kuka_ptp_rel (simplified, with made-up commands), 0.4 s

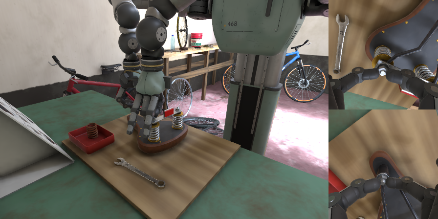R joints 102 51 -117 116 -71 -2 1, 458 -270 87, 1 -1 -100, -88 47 -1, 7, tips 0 -14 129, 23 86 141, 0 11 131, -23 92 138. L joints 113 -14 -131 78 -47 31 -157, 526 -102 119, -1 -1 -100, -95 -30 1, 8, tips 0 13 129, 23 -94 136, 0 -13 130, -23 -90 138. Torso joints 763. Base. Camera 891 248 368, -70 -59 -40, -65 76 0

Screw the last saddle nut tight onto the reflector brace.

R: PTP_REL {A1 0.29, A2 0.21, A3 -0.37, A4 0.15, A5 0.45, A6 0.06, A7 -12.58}
R: GRIP(9.3)
R: SET_thumb({thumb_x 0.0, thumb_y -4.0, thumb_z 1.1})
R: SET_index({index_x 0.0, index_y 3.6, index_z -2.2})
R: SET_middle({middle_x 0.0, middle_y 5.9, middle_z 2.1})
R: SET_ring({ring_x 0.0, ring_y -3.7, ring_z 2.6})
L: PTP_REL {A1 -3.21, A2 1.66, A3 4.90, A4 -1.75, A5 -6.79, A6 -2.92, A7 20.94}
L: GRIP(10.5)
L: SET_thumb({thumb_x 0.0, thumb_y 2.9, thumb_z 0.9})
L: SET_index({index_x 0.0, index_y -0.8, index_z -1.8})
L: SET_middle({middle_x 0.0, middle_y -3.4, middle_z 0.9})
L: SET_ring({ring_x 0.0, ring_y -3.1, ring_z -3.0})
